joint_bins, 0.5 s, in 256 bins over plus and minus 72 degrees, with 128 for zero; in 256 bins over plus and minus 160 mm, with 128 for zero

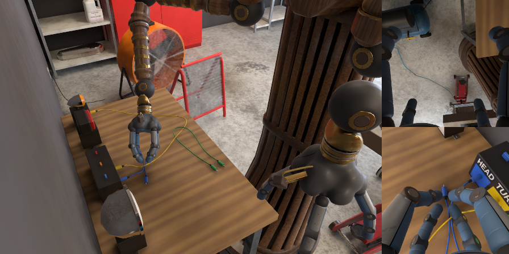R joints 66 95 -138 120 -17 -5 -138, 579 -234 81, 41 59 -69, 31 -81 -51, 22, tips 0 -21 179, 21 0 179, 0 21 179, -21 0 179. L joints 83 97 -82 134 -80 91 -12, 468 384 355, -1 0 -100, 46 -89 0, 195, tips 0 110 179, 110 0 179, 0 -110 179, -110 0 179. Torso joints 408. Camera 890 531 898, -44 -63 -63, -81 58 -1

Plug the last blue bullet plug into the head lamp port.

133 122 129 115 119 151 121 29 128 128 128 128 128 128 128 128 128 128 128 128 128 128 128 128 128 128 128 255 128 128 128 128 128 128 128 128 128 128 128 128 128
